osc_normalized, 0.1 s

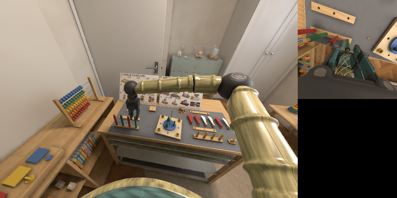R 577 261 169, 0 1 -100, 12 -99 -1, 29. Base. Camera 133 24 700, 76 22 -61, 28 -96 0

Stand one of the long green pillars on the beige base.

[0.000, 0.000, -0.045, 0.000, 0.000, 0.000, 0.48, 0.000, 0.000, 0.000]
